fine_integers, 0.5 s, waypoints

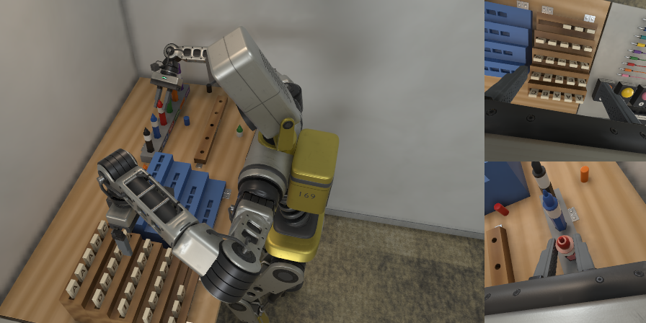R 549 -319 126, 8 71 -70, 99 -11 0, 25. L 289 342 361, 0 0 -100, 0 100 0, 110. Base. Camera -73 776 1159, 17 -65 -74, -97 -26 0
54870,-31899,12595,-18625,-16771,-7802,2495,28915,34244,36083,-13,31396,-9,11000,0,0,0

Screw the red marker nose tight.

54896,-31891,12140,-18621,-16873,-7599,4595,29020,34203,36088,-6,31416,-10,11000,-8,-2,2
